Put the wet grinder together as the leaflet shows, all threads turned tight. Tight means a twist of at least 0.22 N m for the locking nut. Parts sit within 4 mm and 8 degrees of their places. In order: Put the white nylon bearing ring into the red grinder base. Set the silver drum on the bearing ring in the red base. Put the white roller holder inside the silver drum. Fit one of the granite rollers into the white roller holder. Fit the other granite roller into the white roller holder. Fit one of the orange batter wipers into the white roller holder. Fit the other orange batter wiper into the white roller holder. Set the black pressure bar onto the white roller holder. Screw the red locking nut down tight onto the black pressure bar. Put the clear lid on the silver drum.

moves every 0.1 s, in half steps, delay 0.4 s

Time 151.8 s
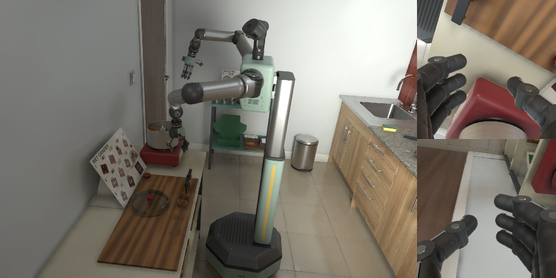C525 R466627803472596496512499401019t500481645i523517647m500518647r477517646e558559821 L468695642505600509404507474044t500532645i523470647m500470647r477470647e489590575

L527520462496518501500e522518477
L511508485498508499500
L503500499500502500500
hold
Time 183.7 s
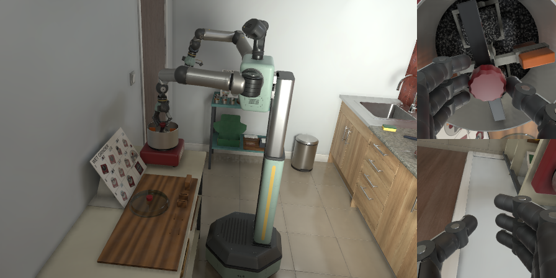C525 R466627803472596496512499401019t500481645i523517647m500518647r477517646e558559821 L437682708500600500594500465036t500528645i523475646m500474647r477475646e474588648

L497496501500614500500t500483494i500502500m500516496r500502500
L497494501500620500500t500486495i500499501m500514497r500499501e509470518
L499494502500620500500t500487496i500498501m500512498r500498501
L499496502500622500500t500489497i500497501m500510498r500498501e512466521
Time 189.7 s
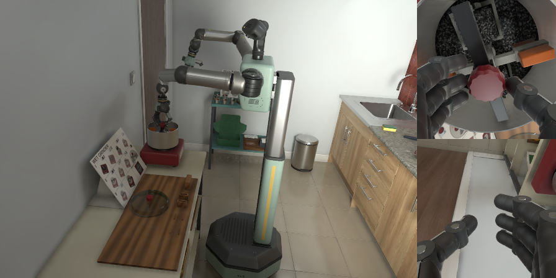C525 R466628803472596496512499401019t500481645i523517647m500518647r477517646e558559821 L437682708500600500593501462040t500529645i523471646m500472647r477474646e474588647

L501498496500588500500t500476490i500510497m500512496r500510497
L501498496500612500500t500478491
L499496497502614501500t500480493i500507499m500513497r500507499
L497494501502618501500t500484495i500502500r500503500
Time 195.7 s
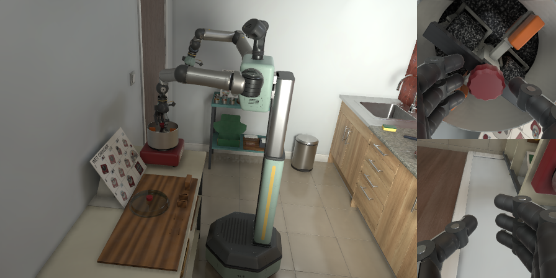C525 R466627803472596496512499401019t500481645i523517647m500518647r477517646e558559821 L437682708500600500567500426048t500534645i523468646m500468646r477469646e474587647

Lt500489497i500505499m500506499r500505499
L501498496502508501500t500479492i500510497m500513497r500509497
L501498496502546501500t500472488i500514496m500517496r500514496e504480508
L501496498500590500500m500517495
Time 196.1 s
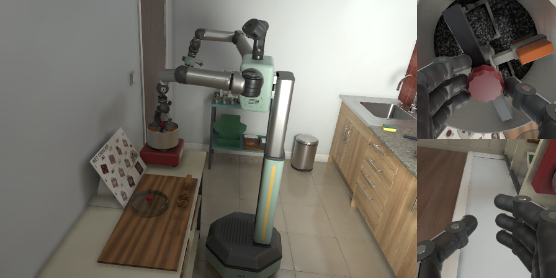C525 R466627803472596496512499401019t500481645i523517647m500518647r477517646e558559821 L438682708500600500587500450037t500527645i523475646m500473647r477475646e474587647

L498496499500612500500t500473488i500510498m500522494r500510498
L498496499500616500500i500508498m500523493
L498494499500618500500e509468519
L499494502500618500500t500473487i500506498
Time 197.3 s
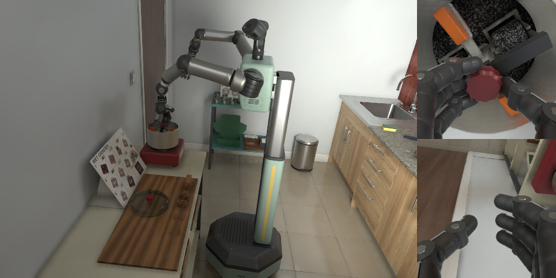C525 R466628803472596496512499401019t500481645i523517647m500518647r477517646e558559821 L437683707500600500429500430031t500522644i523487644m500473646r477485644e477574652

L506496502499618502500e503504511
L506496500499616502500e501506509
L507496498499608502500e499510504
L507496498500596500500e496518499
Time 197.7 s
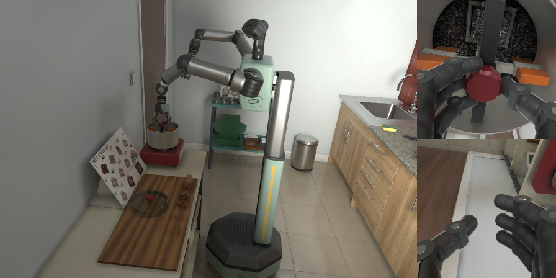C525 R466628803472596496512499401019t500481645i523517647m500518647r477517646e558559821 L437683708500600501400500507031t500522644i523487644m500473646r477485644e477574652

L507496498500580500500e498512499
L506496495502562501500
L506496495502538501500
hold
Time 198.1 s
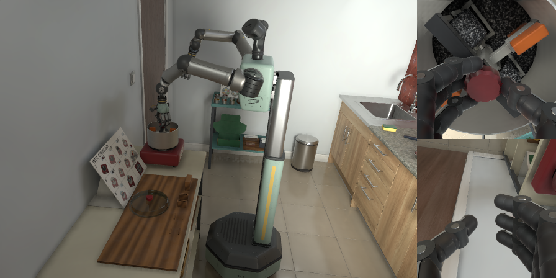C525 R466627803472596496512499401019t500481645i523517647m500518647r477517646e559559821 L437683708500600500437500578031t500522644i523487644m500473646r477486644e477575652

hold
L506496495500532500500e499508502
L506496495500562500500e499508502
L506496495502574501500e499504502
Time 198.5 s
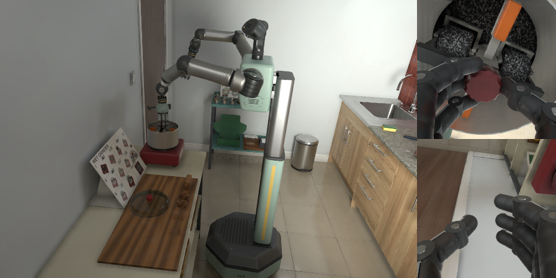C525 R466628803472596496512499401019t500481645i523517647m500518647r477517646e559559821 L437683709500600500477500597031t500522644i523488644m500473646r477486644e477576652

L504496495502572501500
L504496495502548501500
hold
L502494494500496500500t500473488m500525492r500505497
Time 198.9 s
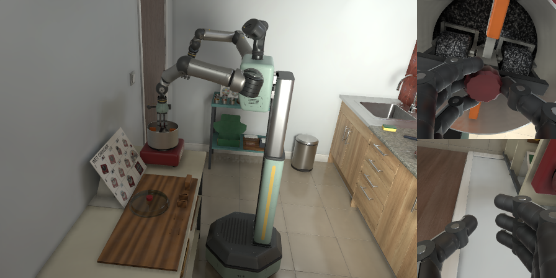C525 R466628803472596496512499401019t500481645i523517647m500518647r477517646e558559821 L437683709500600500498500600031t500522644i523488644m500473646r477487644e477576652

L502496494500484500500
L502496494499488502500
hold
hold
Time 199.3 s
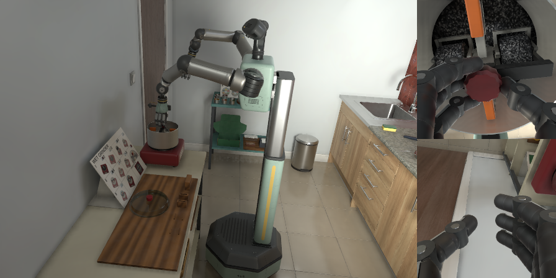C525 R466627803472596496512499401019t500481645i523517647m500518647r477517646e558559821 L438683709500600500529500596032t500522644i523487644m500472647r477488644e477575652

hold
Lt500486495i500502499m500513497r500503499
L502494492502500501500t500501500i500501500m500501500r500501500
Li500499500m500499500r500499500
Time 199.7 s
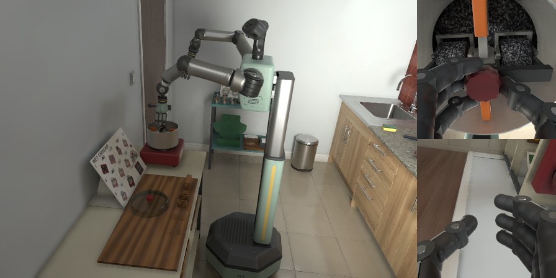C525 R466628803472596496512499401019t500481645i523517647m500518647r477517646e558559821 L437683709500600500520500598031t500521644i523488644m500472647r477487644e477576652

hold
Lt500499500i500498500m500499500r500498500
Lt500500499i500498500m500499500r500498500
Lt500503499i500493500m500495500r500493500
Lt500509500i500482502m500492500r500483502
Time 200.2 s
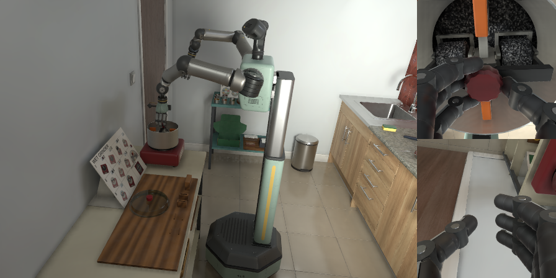C525 R466628803472596496512499401019t500481645i523517647m500518647r477517646e558559821 L437683708500600500520500598035t500524644i523488644m500471647r477487644e477576651

Lt500512501i500477502r500480502
Lt500510501i500483502m500496500r500487502
Lt500504501i500494501m500499500
Lm500501500
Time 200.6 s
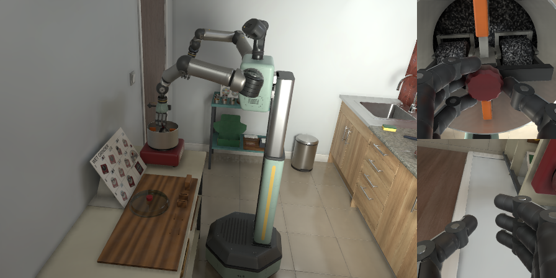C525 R466627803472596496512499401019t500481645i523517647m500518647r477517646e558559821 L437683708499600500520500598040t500526644i523484644m500469647r477482644e477576651

Lm500502500
Lm500503500
hold
hold
L502472492
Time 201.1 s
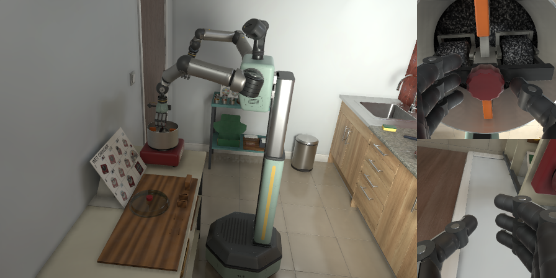C525 R466627803472596496512499401019t500481645i523517647m500518647r477517646e558559821 L437682708499600500520500598054t500535645i523466646m500464647r477467646e477575651

L502448482t500499500i500501500m500502500r500501500
L502450454500496500500t500497500
L503470423500492500500t500499500
L500492393498488499500
L500508379499488497500
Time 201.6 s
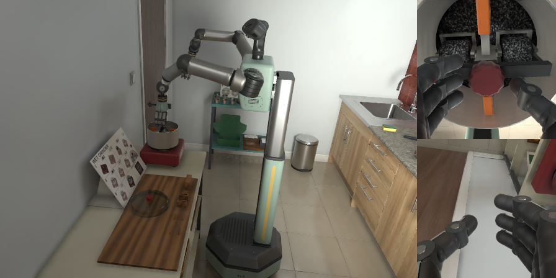C525 R466628803472596496512499401019t500481645i523517647m500518647r477517646e558559821 L437679708499600500520500598051t500535645i523467646m500466647r477467646e477574651

L500516372500486500500e492510397
L502522375500484500500e496526392
L501528377498484499500e502530400
L500530379498486499500e507538404
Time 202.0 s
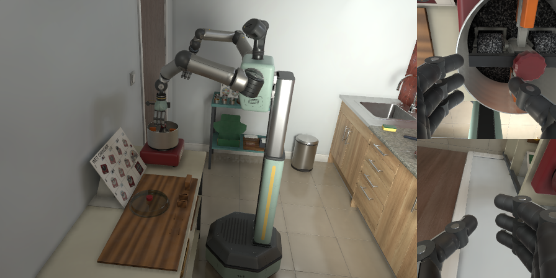C525 R466627803472596496512499401019t500481645i523517647m500518647r477517646e558559821 L437674690499600500514501599048t500534645i523468646m500468647r477467646e476567637

L502536379498486499500e512542407
L502540379498486499500e518534417
L502542381500486500500e523538421
L501542383500486500500e525542426
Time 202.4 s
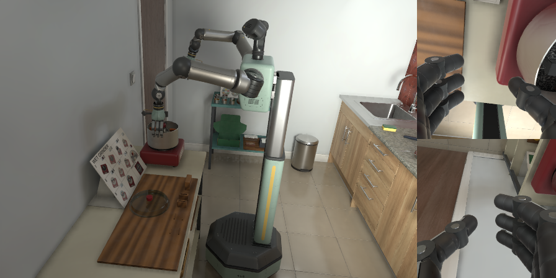C525 R466627803472596496512499401019t500481645i523517647m500518647r477517646e558559821 L437679663499600499503501600048t500534645i523468646m500468647r477467646e476571613

L502544381497486501500
L500542380497486501500e530538438
L501542383500484500500e533540443
L501542383500484500500
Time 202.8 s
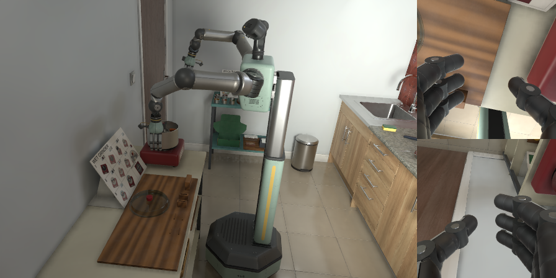C525 R466628803472596496512499401019t500481645i523517647m500518647r477517646e558559822 L437688638500600499492501600048t500534645i523468646m500468647r477467646e480578592

L500542385497486501500
L499542382497486501500e528538463
L500542387500486500500
L501538391500486500500
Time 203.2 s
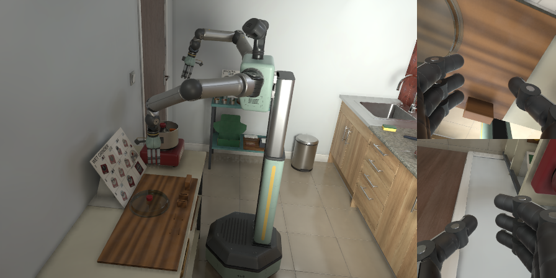C525 R466628803472596496512499401019t500481645i523517647m500518647r477517646e558559822 L437698612500600498481502598048t500534645i523468646m500468647r477467646e487586577

L500528414497490501500
L503520442497494501500
L503508471
L502500492
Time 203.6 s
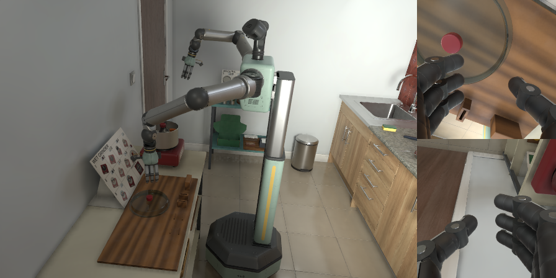C525 R466627803472596496512499401019t500481645i523517647m500518647r477517646e558559821 L436707587501600498470502595048t500534645i523468646m500468647r477467646e494594569

hold
hold
L502498501500498500500
hold
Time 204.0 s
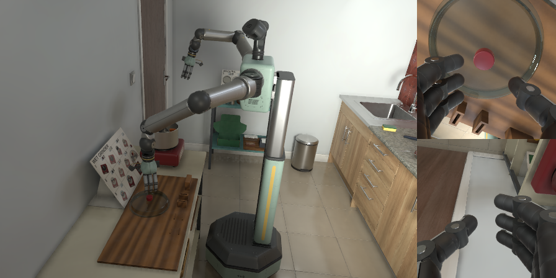C525 R466627803472596496512499401019t500481645i523517647m500518647r477517646e558559821 L436711576500600497467503594048t500534645i523468646m500468647r477467646e497596566

L501510498
L499528497
L497544495
L499552496
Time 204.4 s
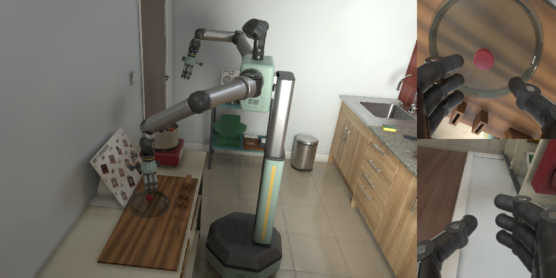C525 R466627803472596496512499401019t500481645i523517647m500518647r477517646e558559821 L436711576500600497466503594048t500534645i523468646m500468647r477467646e497596566

L501548496502498501500t500498500i500503500m500503500r500503500
L503536497t500494499
L504522499t500498500i500501500m500502500r500501500
Lt500497500i500501500m500502500r500501500
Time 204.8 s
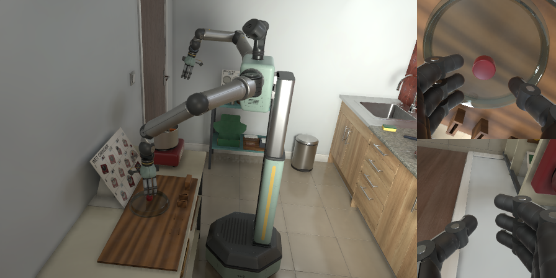C525 R466627803472596496512499401019t500481645i523517647m500518647r477517646e558559821 L435719575501600497466503594048t500534645i523468646m500468647r477467646e495600569

L502500501t500501500m500501500r500501500
Lt500498500i500502500m500502500
Lt500495500i500505500m500505500r500505500
Lt500492500i500508500m500508500r500508500
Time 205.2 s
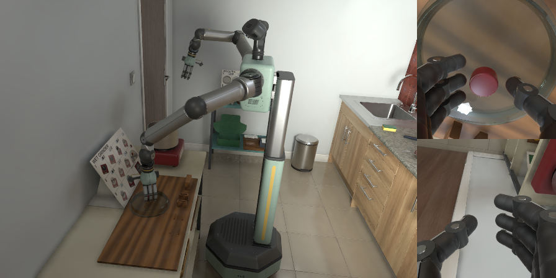C525 R466627803472596496512499401019t500481645i523517647m500518647r477517646e558559821 L436726575501600498465502594043t500531645i523470647m500470647r477470646e493605571

Lt500489500i500510500m500511500r500511500
Lt500495500i500505500m500502500r500506500
Lt500495500i500505500m500499499r500505500
Lt500495498i500502499m500505498
Lt500484494i500508498m500513497r500507498
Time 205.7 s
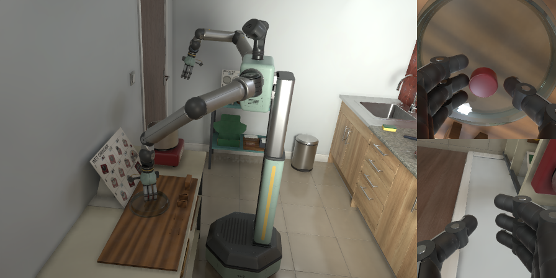C525 R466627803472596496512499401019t500481645i523517647m500518647r477517646e558559821 L435726575501600498465502594035t500527645i523474647m500474647r477473646e493605572

Lt500474487i500513495m500519494r500512495
Lt500473487i500513496m500520494r500513495
Lm500522493
Lt500480490i500503499m500525492r500504499
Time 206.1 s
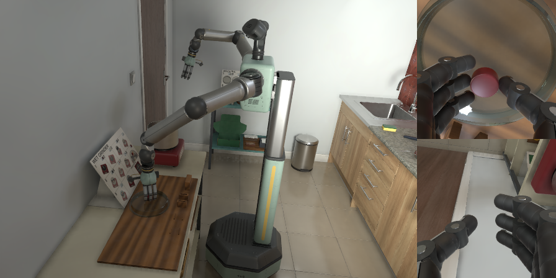C525 R466627803472596496512499401019t500481645i523517647m500518647r477517646e558559821 L435726575500600498465502594028t500522645i523480646m500476647r477481647e493605572

Lt500483493i500500501m500521495r500500501
Lt500486494i500497501m500519495r500498501
Lt500488496i500496502m500518496r500497502
Lt500490496i500496501m500517496r500496501
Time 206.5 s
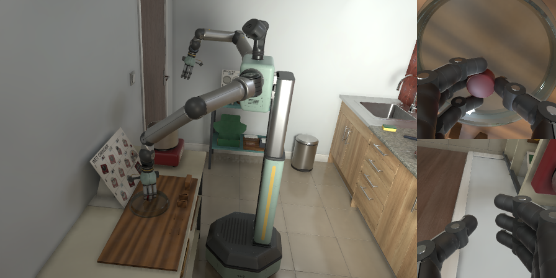C525 R466627803472596496512499401019t500481645i523517647m500518647r477517646e558559821 L435726575501600497465503594024t500516643i523493642m500474647r477491643e493605572

Lt500491496i500496501m500516496
Lt500492497i500497501r500496501
L502498501t500493498i500497501m500515497
Lt500492497m500519495r500499500
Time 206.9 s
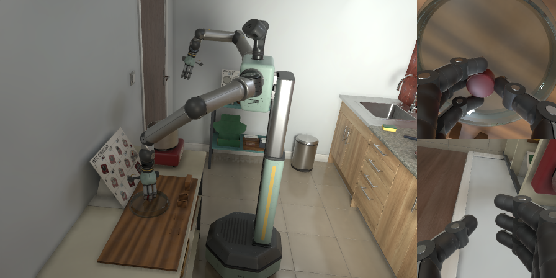C525 R466627803472596496512499401019t500481645i523517647m500518647r477517646e558559821 L435726575501600497465503594025t500516643i523492643m500474647r477491643e493605572

Li500499500m500517495
hold
hold
L502470507
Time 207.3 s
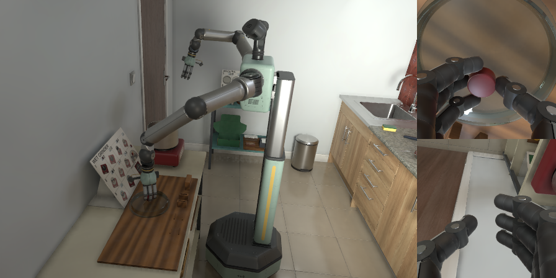C525 R466627803472596496512499401019t500481645i523517647m500518647r477517646e558559821 L435726575501600497465503594026t500518644i523487644m500474648r477487644e493605572

L503440518
L504424547t500489496i500501500r500501500
L505422577
L503424597
L502424608e478464523
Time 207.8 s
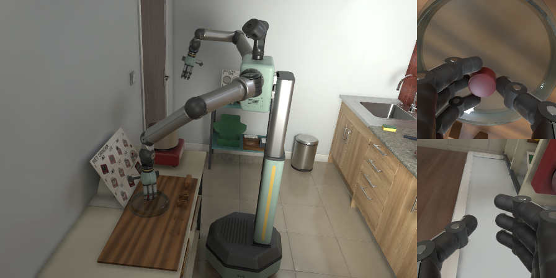C525 R466627803472596496512499401019t500481645i523517647m500518647r477517646e558559821 L435724576501600497465503594025t500518645i523487644m500475647r477487644e493604571

L504430606e476466530
L502428608e470466535
L505432604500500500500t500491497m500516496r500500501
L504428606
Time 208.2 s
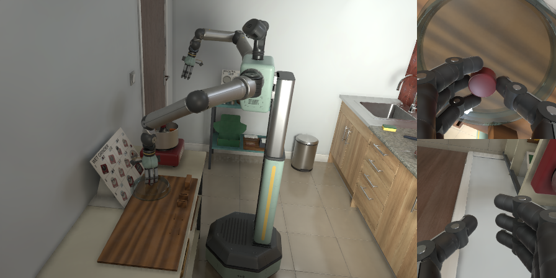C525 R466627802472596496512499401019t500481645i523517647m500518647r477517646e558559821 L436708590500600498465502594025t500518645i523488644m500475647r477488644e494595569

L506432602
L502428608500502500500i500499501m500515496r500499500e466458563
L503430604t500492498m500513497e467448571
L504428606t500493498i500498501r500498500e471438579
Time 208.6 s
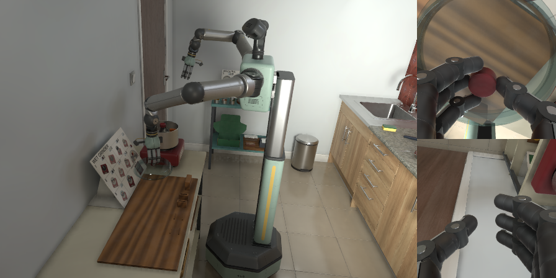C525 R466627803472596496512499401019t500481645i523517647m500518647r477517646e558559821 L436693614499600497465502594025t500518645i523488644m500475647r477488644e489588575

L504430608t500494498m500512497e474446584
L504436608t500495498e478448590
L503450610r500498501e483456595
L503460616501500503500t500496499i500499501e483474602
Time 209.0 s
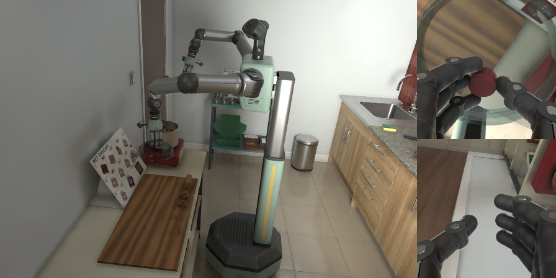C525 R466627803472596496512499401019t500481645i523517647m500518647r477517646e558559821 L436678636499600497466502594026t500518645i523487645m500475648r477487645e483580587

L505474619t500495498i500499500m500513496e484492604
L503486623e487502613
L505498625m500511497e493510622
L504502621e502514622
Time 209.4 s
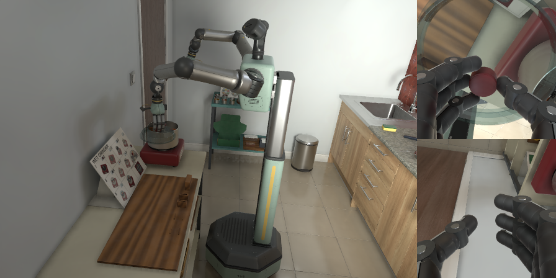C525 R466627803472596496512499401019t500481645i523517647m500518647r477517646e558559821 L437665660500600497466503594026t500519645i523486645m500476648r477486645e478568606

L503502610t500491497i500501500m500512496r500501499e513504617
L505504592t500490496m500513496r500502499e518506604
L504510562
L503516530t500490497i500501500
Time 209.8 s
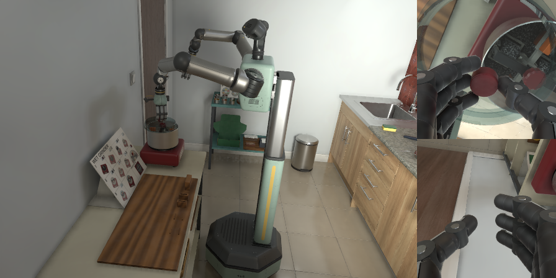C525 R466628803472596496512499401019t500481645i523517647m500518647r477517646e558559821 L437662687499600497466502594026t500520645i523485645m500477648r477485646e475567629

L502512507t500490497m500514496r500501500
hold
hold
Lt500491497m500513496
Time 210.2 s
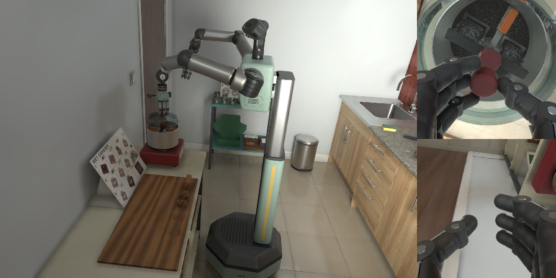C525 R466627803472596496512499401019t500481645i523517647m500518647r477517646e558559821 L437664708499600497466503594026t500520645i523486645m500477648r477486645e478569650

hold
Lt500492498m500512497r500499500
Lt500493498i500499500
L502496494
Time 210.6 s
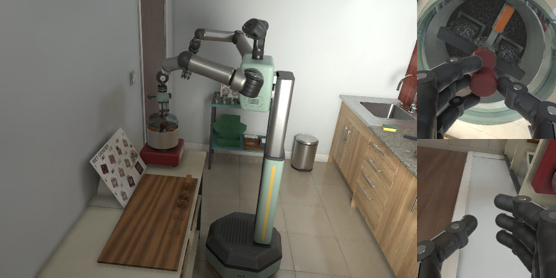C525 R466627803472596496512499401019t500481645i523517647m500518647r477517646e558559821 L437666709499600498466502594026t500519645i523486645m500476648r477487645e478570651

Lt500494498
Li500499500r500499500
Lm500513496
hold
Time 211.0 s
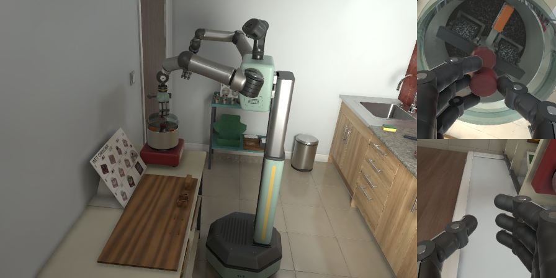C525 R466627803472596496512499401019t500481645i523517647m500518647r477517646e558559821 L437666710499600498466502594026t500519645i523486645m500476648r477486645e478570651

L503506497499500502500t500493498
L502520492496500505500t500492497i500501500m500513496r500501500
L505528491494500505500m500514496
L506522494t500491497
L503512497500500500500
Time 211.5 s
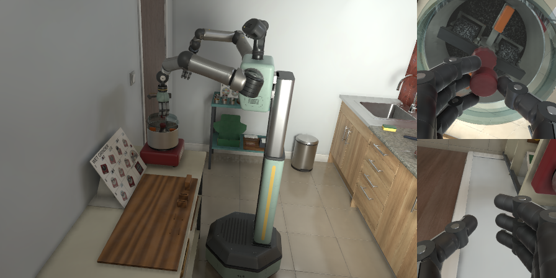C525 R466627803472596496512499401019t500481645i523517647m500518647r477517646e558559821 L437666709499600498466502594026t500520645i523485645m500476648r477485645e478570651

L503508497501500498500
L503508497501500496500t500492498m500513496
L501508496504500493500
L499506496504500493500
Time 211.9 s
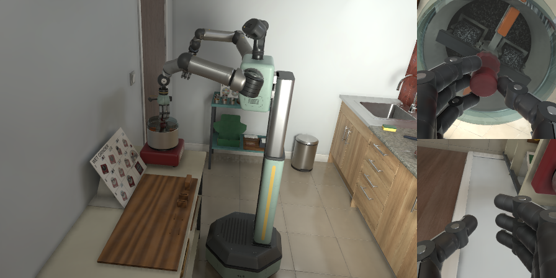C525 R466627803472596496512499401019t500481645i523517647m500518647r477517646e558559821 L437671709497600495466504594026t500520645i523486645m500476648r477486645e478572652

Lt500493498i500499500m500512497r500499501
Lt500494498m500511497
Lt500495498
Li500499500r500499500
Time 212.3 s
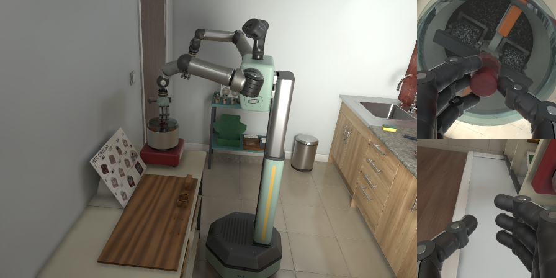C525 R466627803472596496512499401019t500481645i523517647m500518647r477517646e558559821 L437673708500600496466503594026t500520645i523486645m500476648r477486645e477575652

Lt500497499m500505499
Lt500499500i500501500m500500501r500501500
Lt500501500i500499500m500499500r500499500
hold
Lt500501500i500498500m500499499r500498500
Lt500501500i500498500r500498500
Lt500506500i500495500m500495499r500495500
Lt500510499i500490500m500494499r500490500
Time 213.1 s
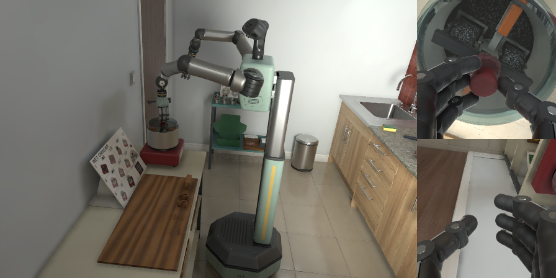C525 R466627803472596496512499401019t500481645i523517647m500518647r477517646e558559821 L437673708501600497466503594029t500521645i523485645m500475648r477485646e477575652

Lt500511499i500487501m500492499r500487500
Lm500495500r500489501
Lt500504500i500493501m500499500
hold
L501482496m500502499
